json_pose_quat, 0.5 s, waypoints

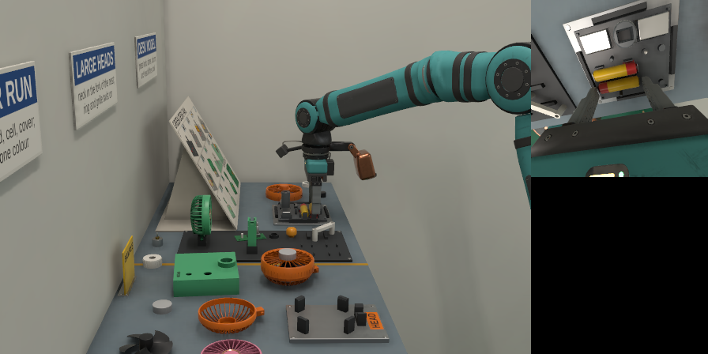R 752 -253 38, 0 -1 -100, 53 -85 1, 74. Base. Camera 77 1109 509, 50 -83 -26, -86 -52 1
{"arm": {"position": [0.752, -0.253, 0.038], "rotation": [0.003, 0.962, 0.273, 0.000], "gripper": 0.074}, "base": [0.000, 0.000, 0.000]}

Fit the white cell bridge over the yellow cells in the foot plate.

{"arm": {"position": [0.748, -0.251, 0.060], "rotation": [0.003, 0.956, 0.294, -0.003], "gripper": 0.072}}
